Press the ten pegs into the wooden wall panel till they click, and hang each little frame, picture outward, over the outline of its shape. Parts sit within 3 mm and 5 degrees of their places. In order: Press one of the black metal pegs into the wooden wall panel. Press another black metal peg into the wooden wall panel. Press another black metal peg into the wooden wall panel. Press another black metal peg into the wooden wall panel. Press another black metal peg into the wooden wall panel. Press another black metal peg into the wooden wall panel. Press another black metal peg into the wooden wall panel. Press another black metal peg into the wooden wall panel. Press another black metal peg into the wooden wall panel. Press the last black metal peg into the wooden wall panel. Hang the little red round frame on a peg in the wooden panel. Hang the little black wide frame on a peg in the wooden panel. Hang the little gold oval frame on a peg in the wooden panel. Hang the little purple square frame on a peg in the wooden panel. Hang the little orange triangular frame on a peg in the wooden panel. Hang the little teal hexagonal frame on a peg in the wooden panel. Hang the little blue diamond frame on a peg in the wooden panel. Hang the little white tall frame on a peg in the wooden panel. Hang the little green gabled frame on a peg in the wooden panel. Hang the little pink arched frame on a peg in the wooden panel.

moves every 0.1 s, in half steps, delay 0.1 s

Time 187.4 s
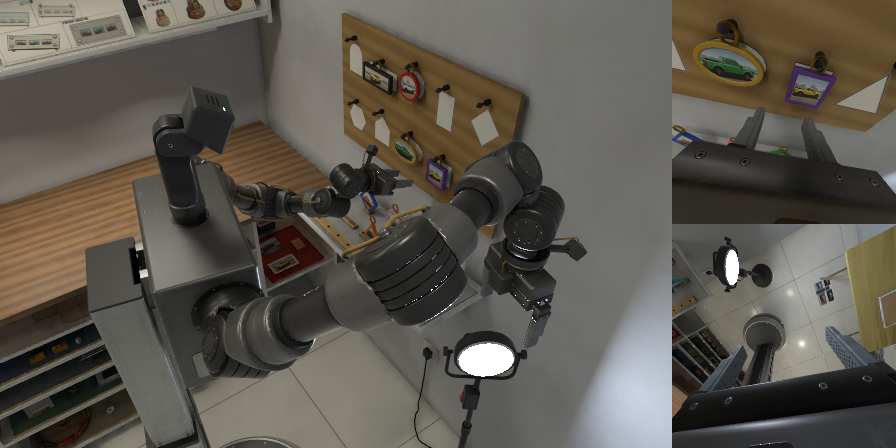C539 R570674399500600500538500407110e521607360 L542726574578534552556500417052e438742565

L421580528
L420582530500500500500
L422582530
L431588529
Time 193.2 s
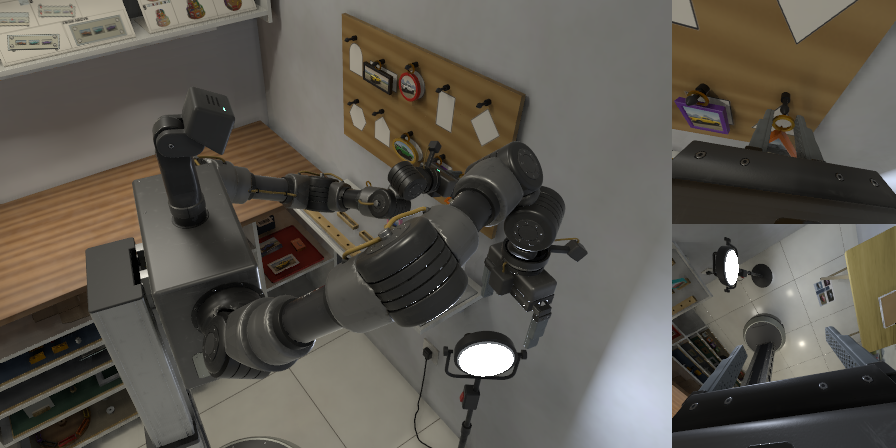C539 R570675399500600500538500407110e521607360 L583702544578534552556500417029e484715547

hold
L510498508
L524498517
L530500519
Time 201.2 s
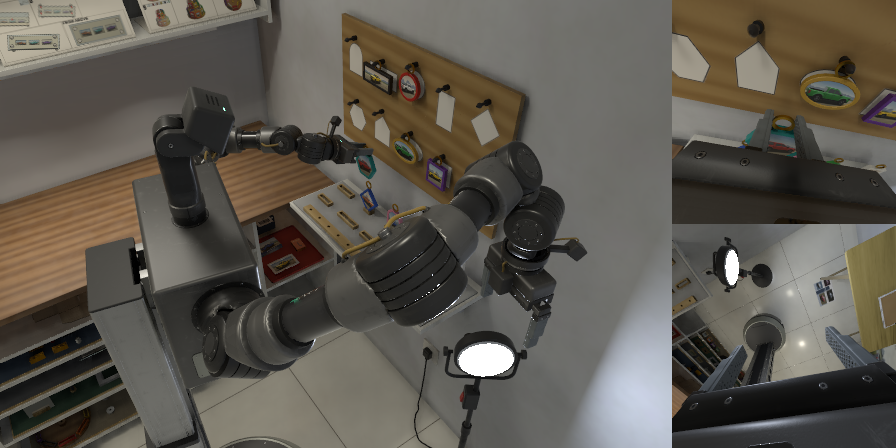C539 R570674399500600500538500407110e521607360 L518718617578534552556500417029e398697597

L443470599
L443468599
L442470601
L442468601
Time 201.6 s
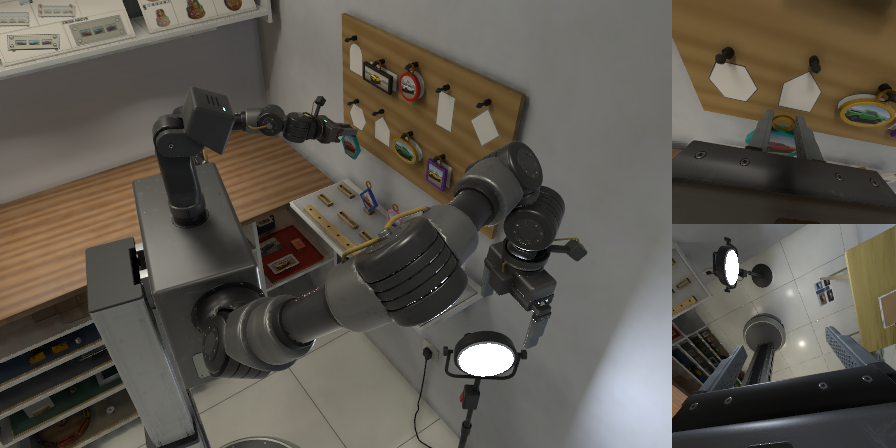C539 R570674399500600500538500407110e521607360 L506712638578534552556500417029e387684598

L455470601
L476472600
L501478583500498500500
L523486556
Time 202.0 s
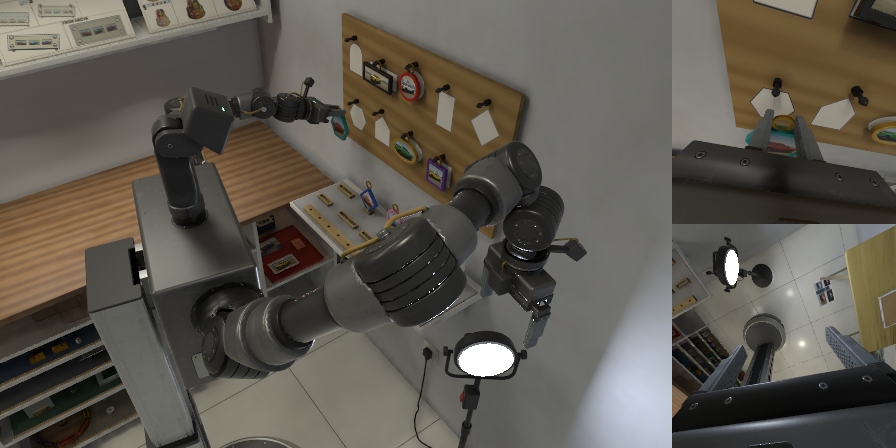C539 R570674399500600500538500407110e521607360 L500707657578534552556500417029e387682598

L526494530
hold
L502496501
hold
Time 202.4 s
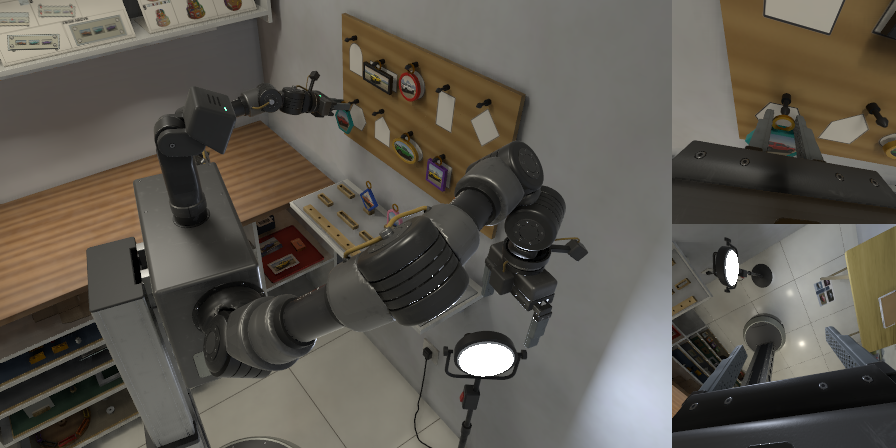C539 R570675399500600500538500407110e521607360 L504706661578534553556500417029e392686598

hold
hold
hold
hold
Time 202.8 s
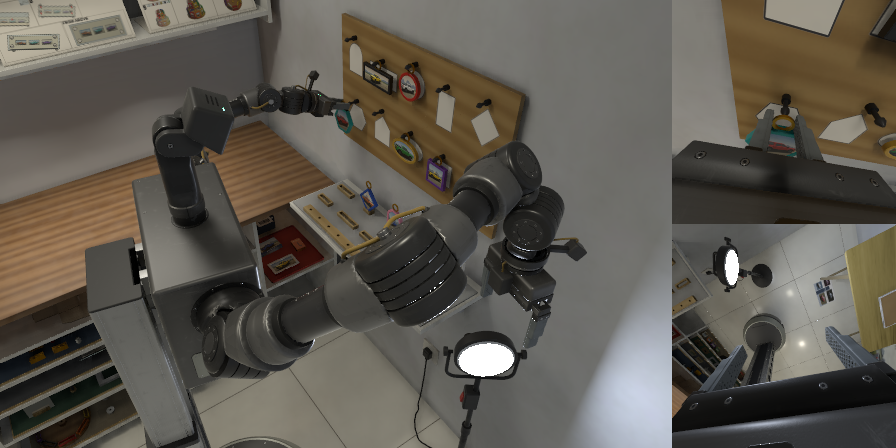C539 R570674399500600500538500407110e521607360 L504706661578534553556500417029e392686598

hold
hold
L500500500
L513500506e514500503
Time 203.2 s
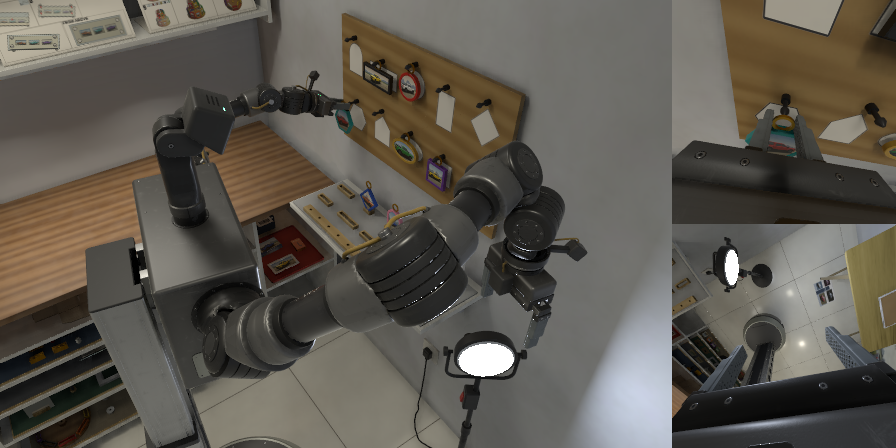C539 R570674399500600500538500407110e521607360 L504706661578534553556500417029e392686598

L525502515e530508504
L531500521e539516503
L530500519e540520501
L523500514
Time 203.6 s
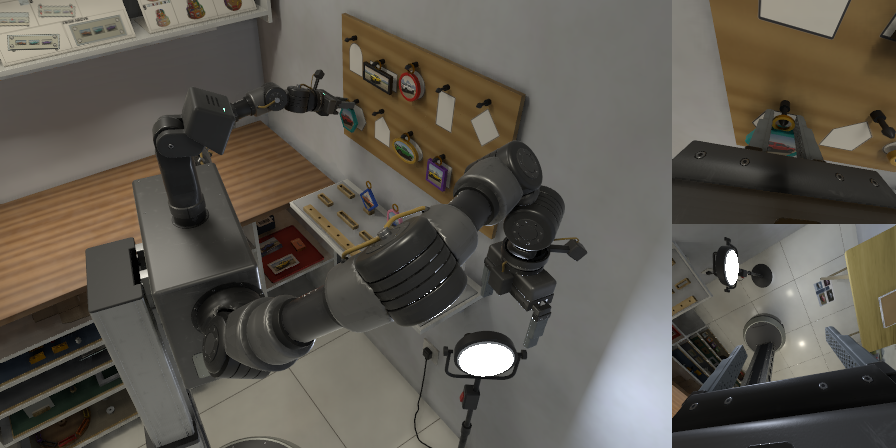C539 R570674399500600500538500407110e521607360 L509706665578534553556500417029e399689599

L513502511
L506506506
L503510503
hold
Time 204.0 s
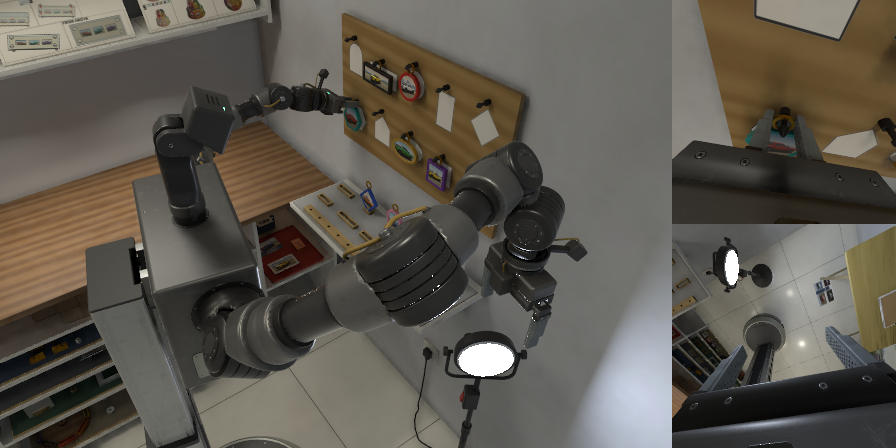C539 R570674399500600500538500407110e521607360 L511707667578534553556500417029e403691599

hold
hold
hold
L499498497500500500511
hold
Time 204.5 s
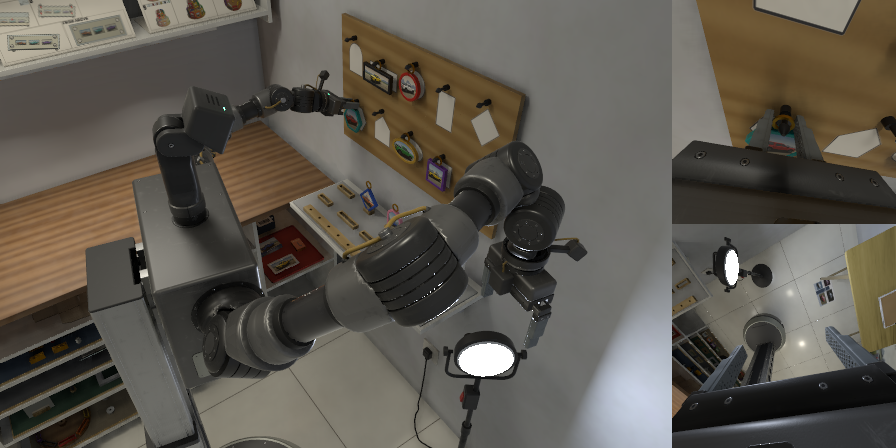C539 R570674399500600500538500407110e521607360 L511708667578534553556500417029e403691599

L500500500
hold
L497500497500500500512
L472498482
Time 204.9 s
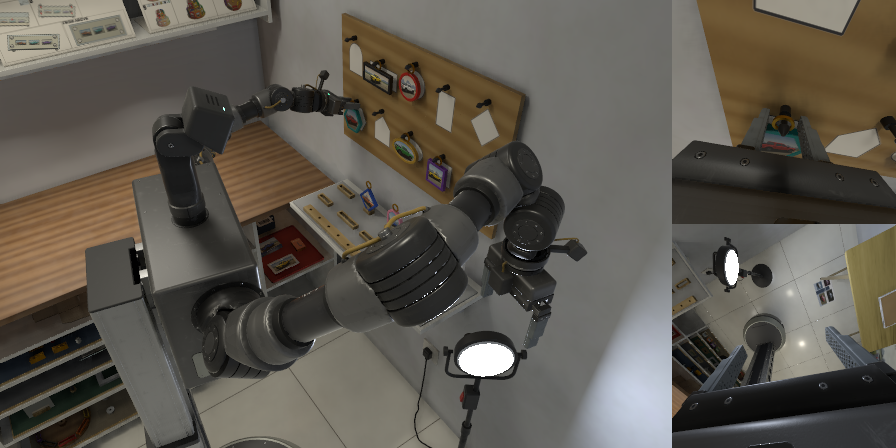C539 R570674399500600500538500407110e521607360 L511708666578534553556500417052e402691599

L449500464
L444518441
L458542424
L490570425500502500500
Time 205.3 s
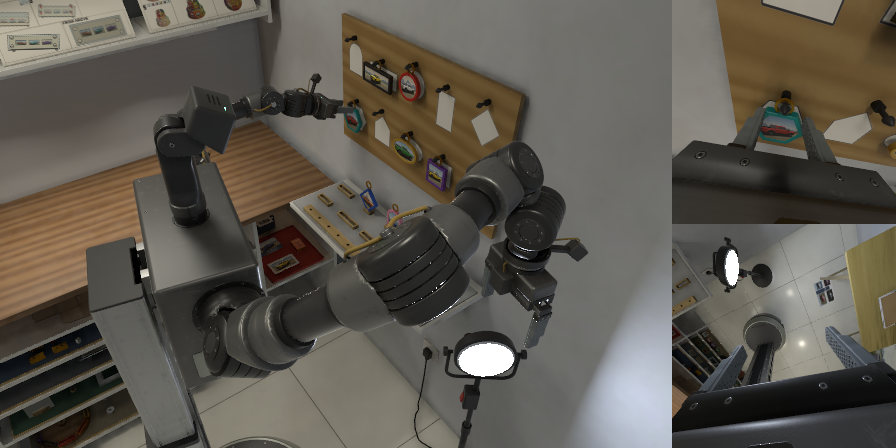C539 R570674399500600500538500407110e521607360 L502710658577534553557501417052e388684598

L520588429
L535596436
L534596438
L530592438
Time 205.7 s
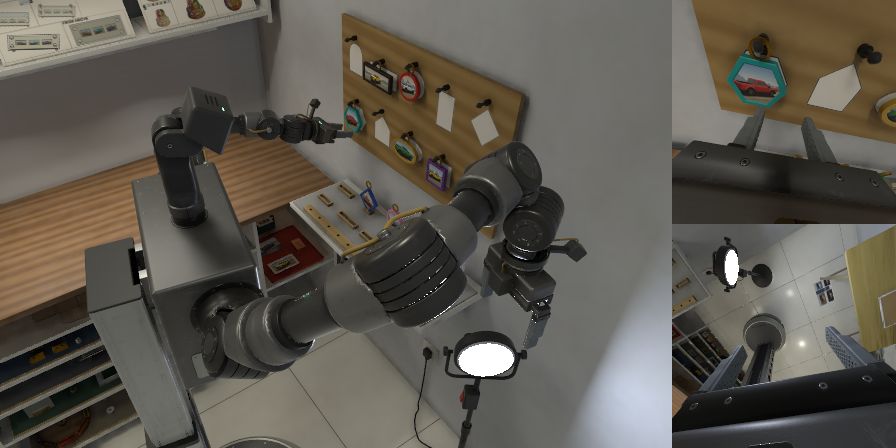C539 R570675399500600500538500407110e521607360 L506728643578534553556500417052e390693597

L530594438
L531600447e536576483
L533604460
L534604482
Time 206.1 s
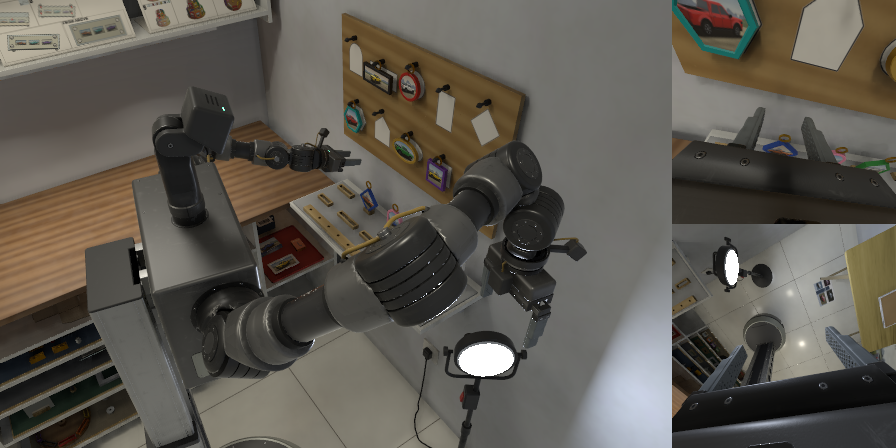C539 R569674399500600500538500407110e521607360 L512747632578534553556500417052e397708593

L531604496498500499500
L521580505
L513556505
L505526504
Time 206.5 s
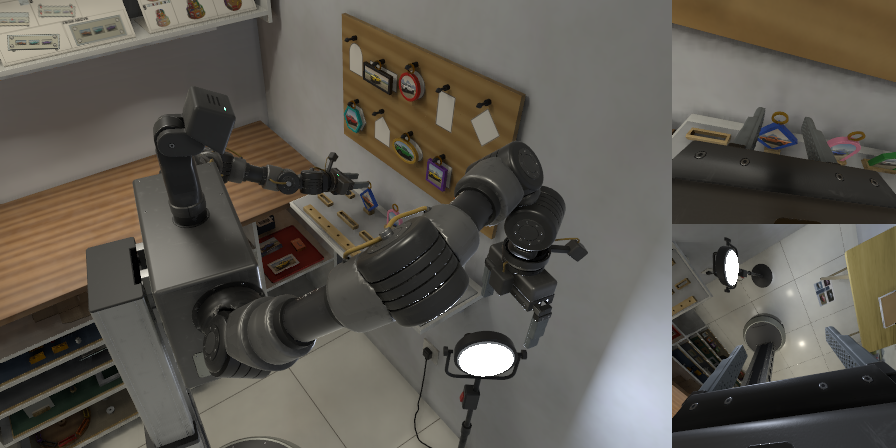C539 R570674399500600500538500407110e521607360 L518767632578534552556500417052e404720588

hold
hold
L500500500
hold
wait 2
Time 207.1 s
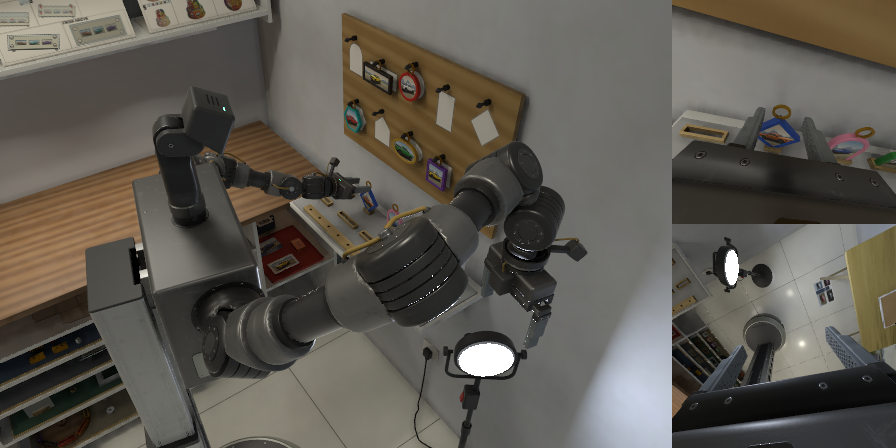C539 R570674399500600500538500407110e521607360 L518768632578534552556500417052e405721588

L515506511500500500488
L528512522
L534516524
L526512522502500501500
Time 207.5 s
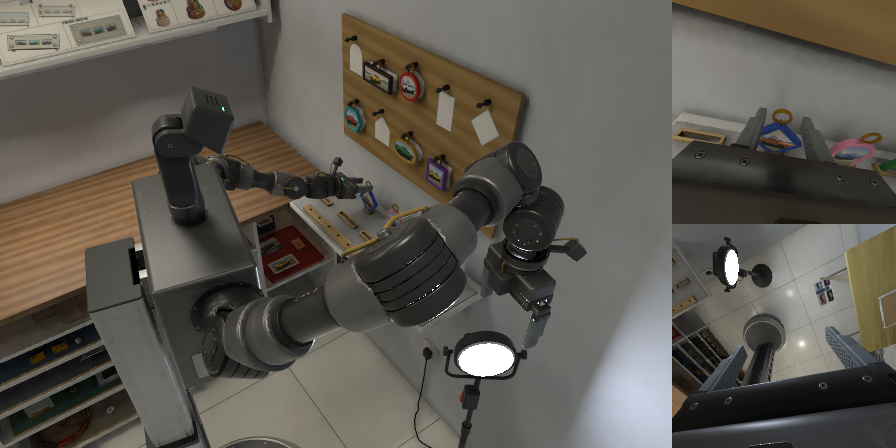C539 R570674399500600500538500407110e521607360 L524771636578534552556500417040e410724586

L515506511
hold
L498498499
L498498499500500500460
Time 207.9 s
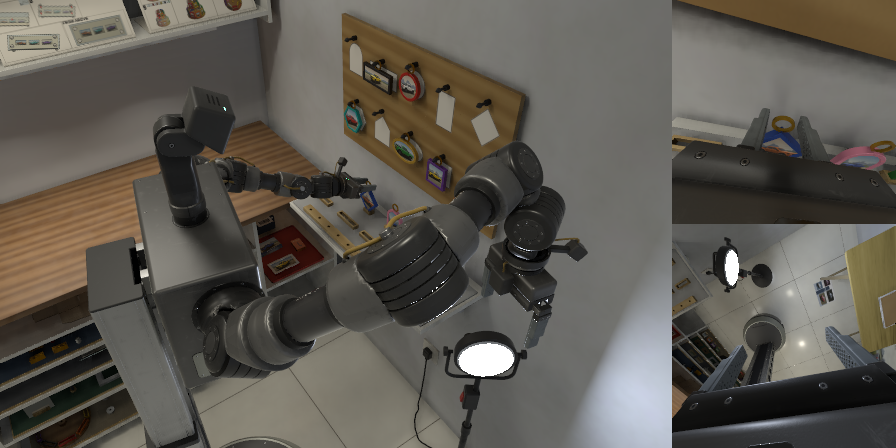C539 R570674399500600500538500407110e521607360 L525771637578534552556500417040e413725586

hold
hold
hold
hold
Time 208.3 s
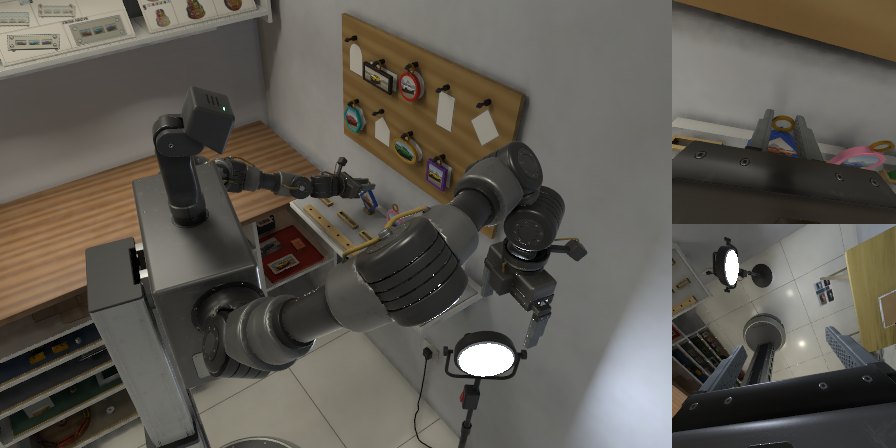C539 R570674399500600500538500407110e521607360 L525771637578534552556500417029e413724586

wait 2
Le498518489
Le495536477
Le495544471
Le498544468
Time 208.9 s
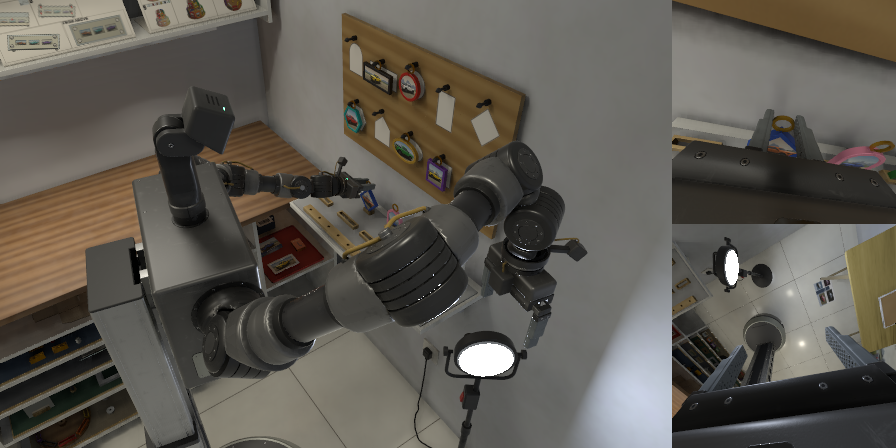C539 R570674399500600500538500407110e521607360 L525771637578534552556501417029e412730582

Le502544465
Le506542464
Le509542463
Le514542460
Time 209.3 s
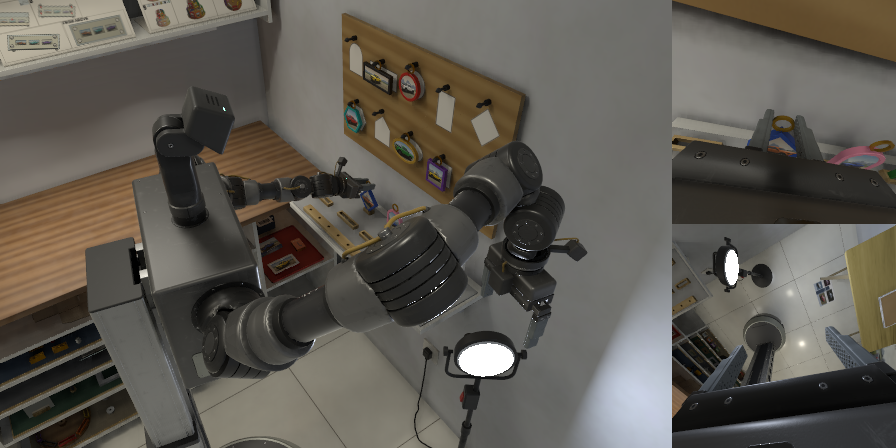C539 R570674399500600500538500407110e521607360 L525771637578534552556500417029e412738575

Le517542457
Le521538457
Le526536456
Le530534455
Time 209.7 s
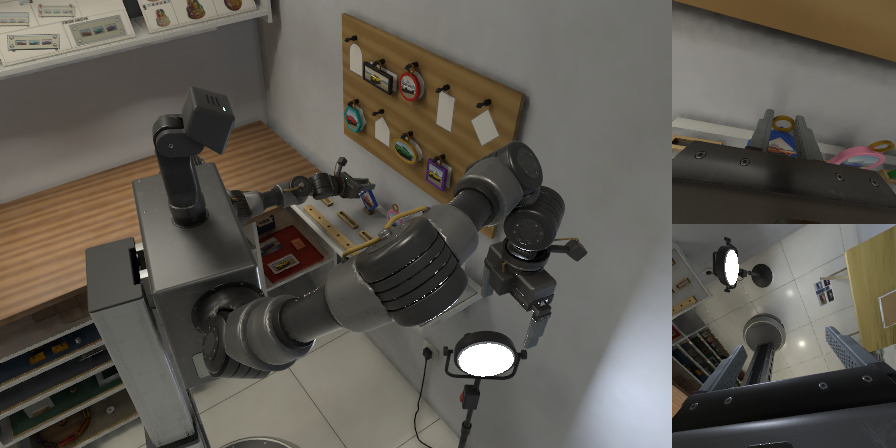C539 R570674399500600500538500407110e521607360 L525771637578534552556500417029e416746566

Le534532455
Le536528455
Le540524457
Le545520456
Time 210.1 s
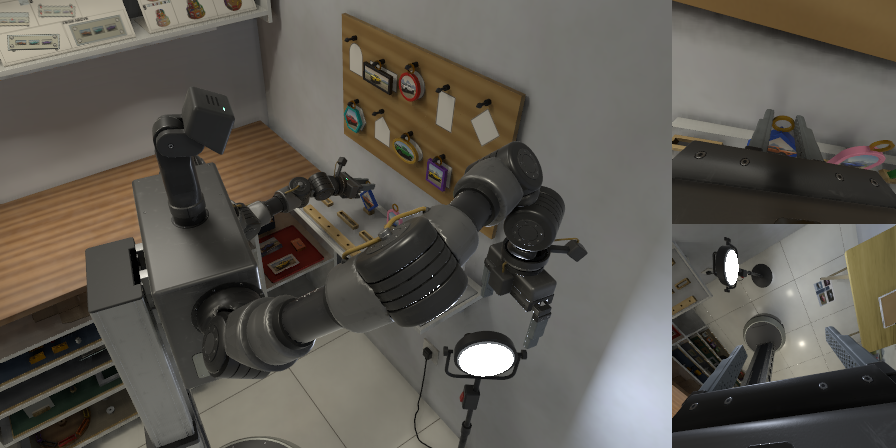C539 R570674399500600500538500407110e521607360 L524771637578534552556501417029e423752557

Le546516457
L502494501e544510464
L500470500e527504482
L496438499498498499500
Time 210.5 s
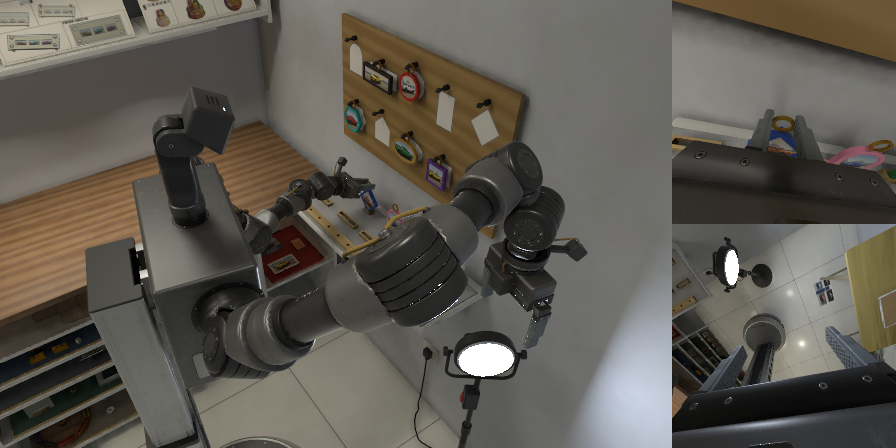C539 R570675399500600500538500407110e521607360 L525767637578534552556500417029e431754550

L484412490
L477398480
L475392468
L483394456
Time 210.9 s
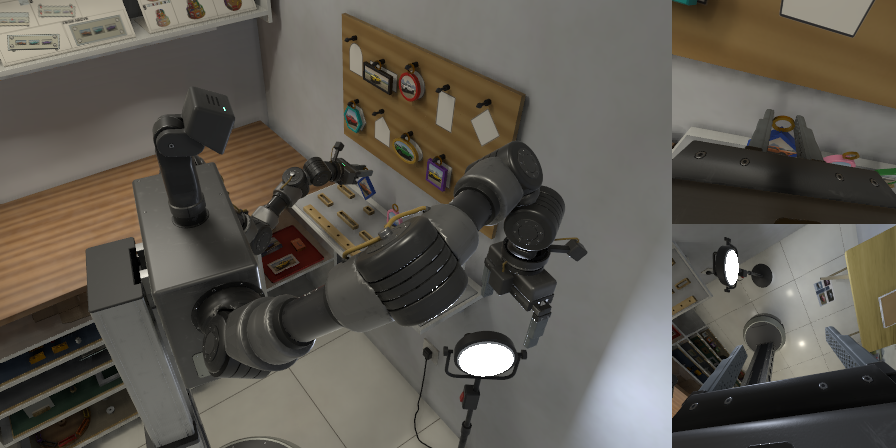C539 R570674399500600500538500407110e521607360 L520747632577535553556500417029e430755551

L497400446
L512404439
L528412431
L538416426e557488488
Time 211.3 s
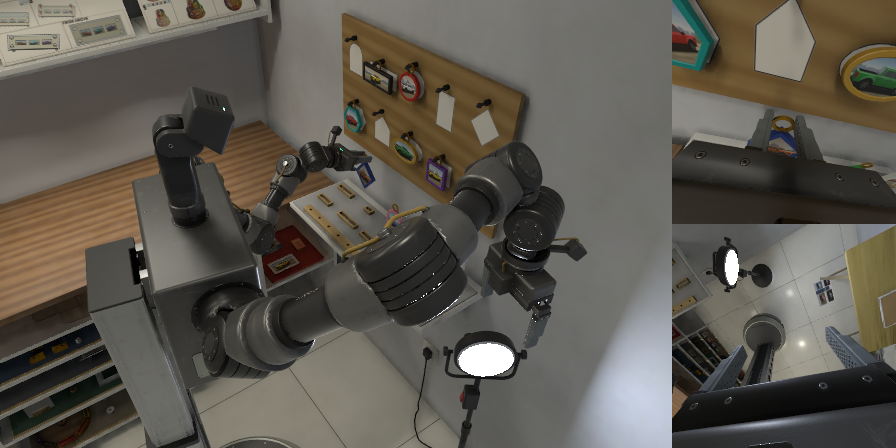C539 R570674399500600500538500407110e521607360 L522730621577535553557500417029e435754550

L545422424e565484482
L547424423
L550426422
L549428424
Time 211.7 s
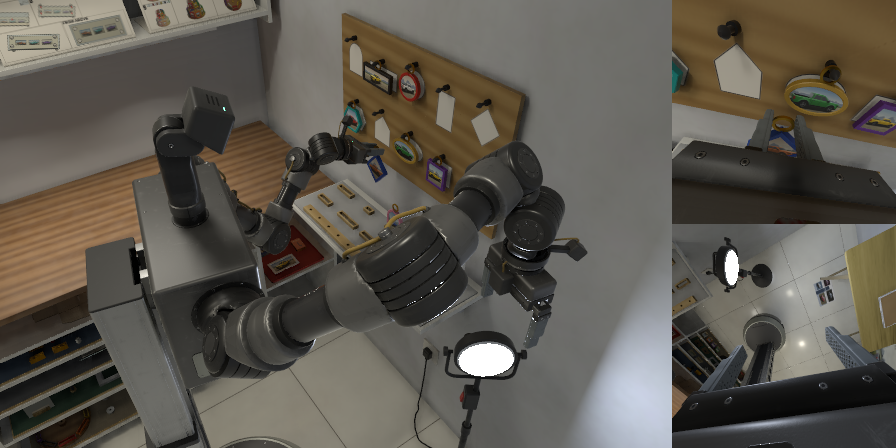C539 R570674399500600500538500407110e521607360 L532715605578535553556500417029e448750547

L549426424
L547426423
L547428425
L549428426
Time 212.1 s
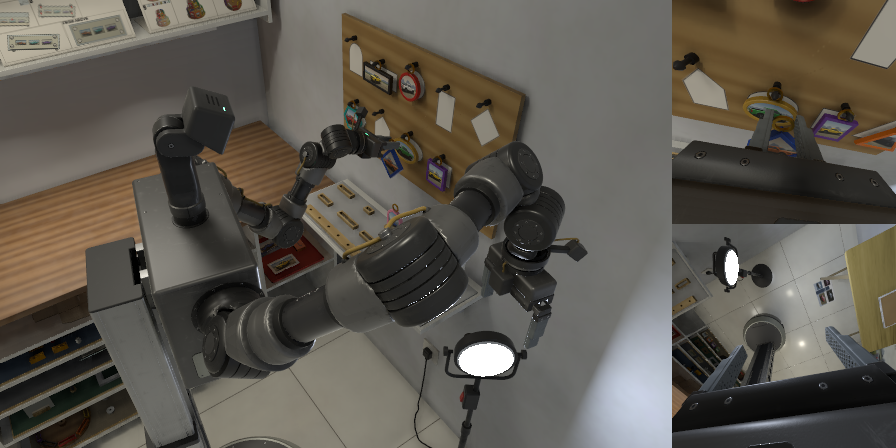C539 R570674399500600500538500407110e521607360 L541700590577535553557500417029e457743550

L549426424
L549428424
L550428422
L548428421
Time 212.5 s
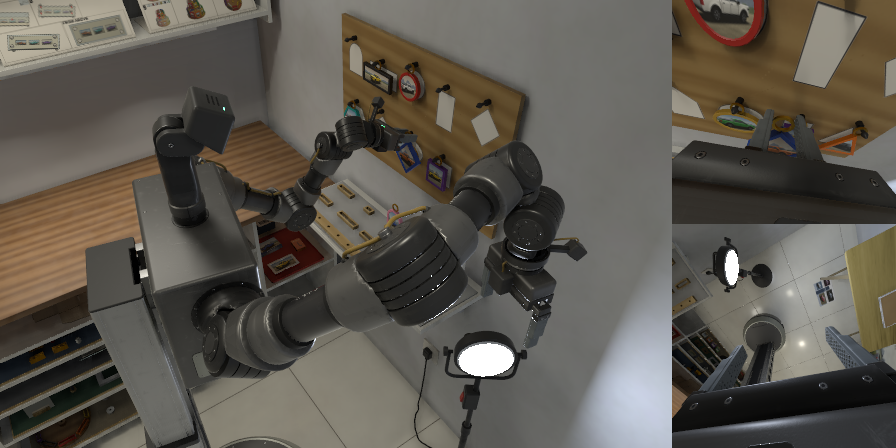C539 R570674399500600500538500407110e521607360 L552685574577535553557500418029e469730554

L547426423
L547426425
L547426423
L548426421
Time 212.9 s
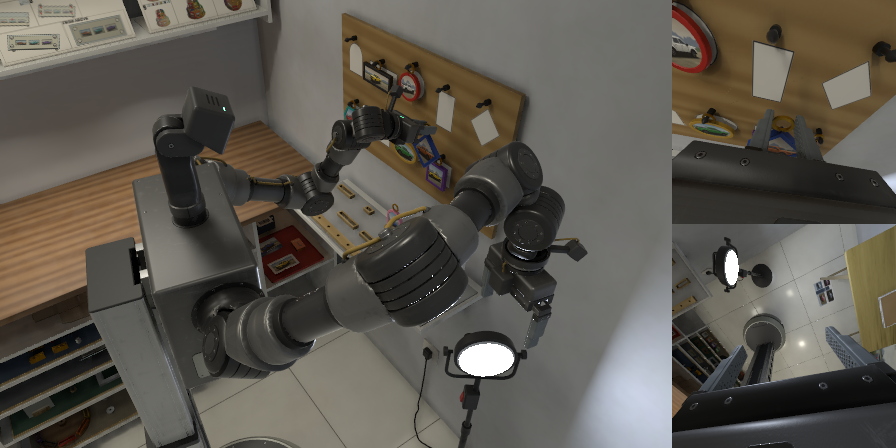C539 R570674399500600500538500407110e521607360 L562670559578535553556500417029e482714551

L547428423
L549428430
L559434446
L563446469
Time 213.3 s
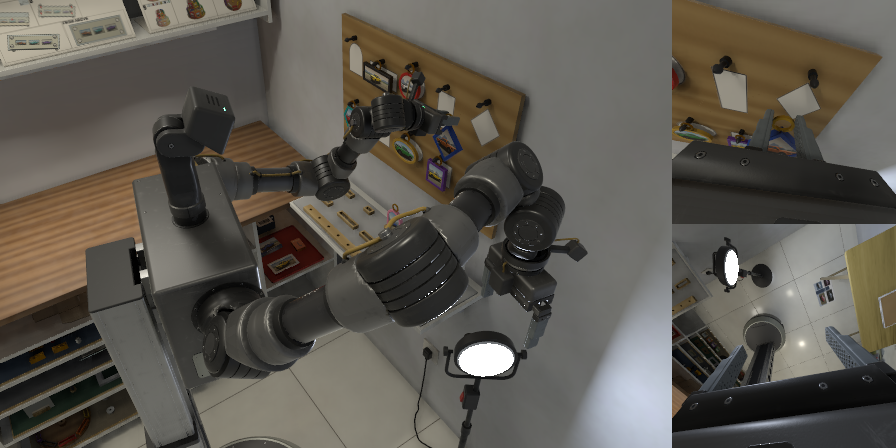C539 R570674399500600500538500407110e521607360 L573656545577535553557500418029e493697545

L556466496
L540482512
L521494513
hold
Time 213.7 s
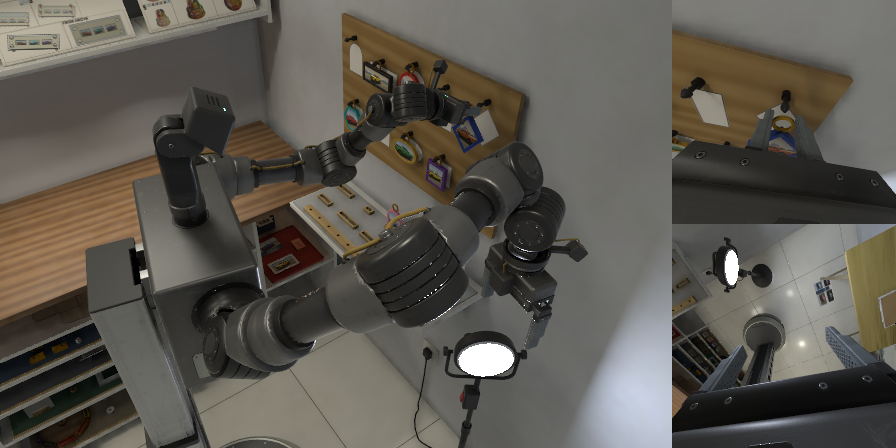C539 R570674399500600500538500407110e521607360 L582651545578535553556500417029e495688544

hold
hold
hold
hold
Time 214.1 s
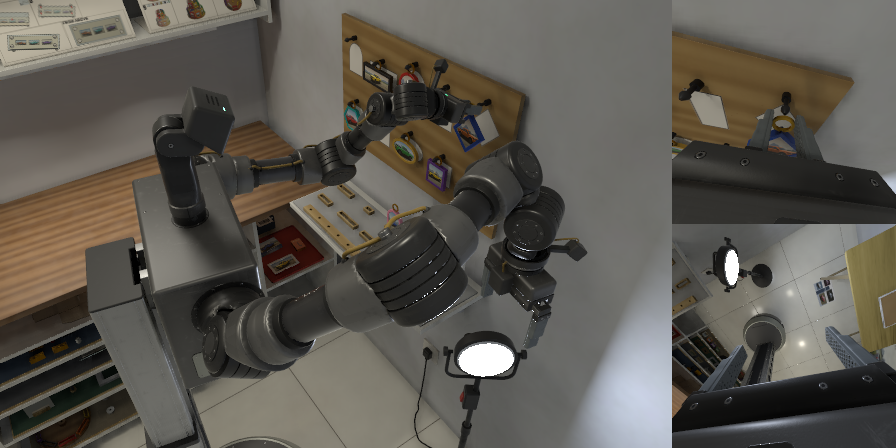C539 R570674399500600500538500407110e521607360 L581651545578534553556500417029e495688544

hold
L513500511504500501500
L526498517507500504500
L531498521
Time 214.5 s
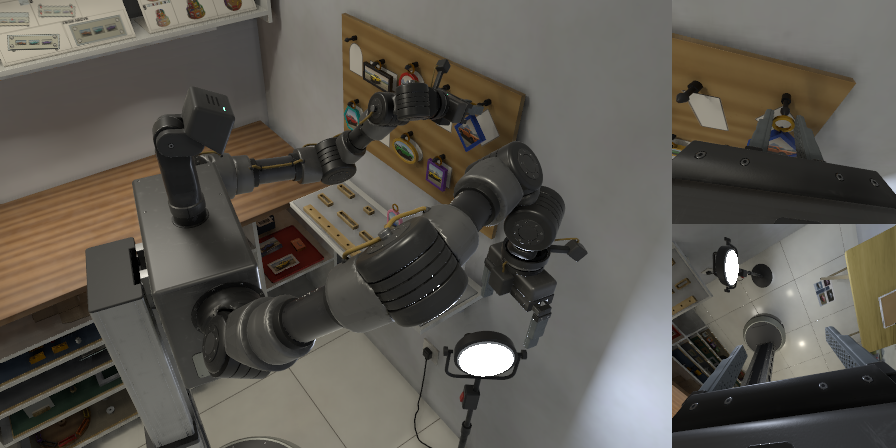C539 R570674399500600500538500407110e521607360 L584651547577534554556502417029e495686545

L530500519
L524502517
L515504511
L508506507
